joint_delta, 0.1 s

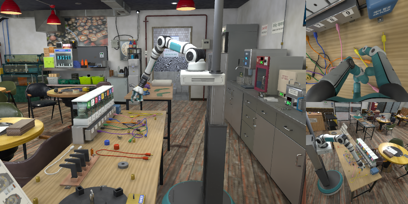R joints 46 66 79 53 35 67, 599 -384 969, 46 18 -87, -80 -33 -50, 39, tips 0 28 100, 20 -6 146, 16 22 108, -16 22 109, -20 -6 147. Torso joints 919. Base. Camera 183 1751 1418, 10 -97 -21, -99 -11 -1

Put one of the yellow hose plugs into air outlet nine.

R504546466497535435499t500500500i500500500m500500500r500500500l500500500 B500500500
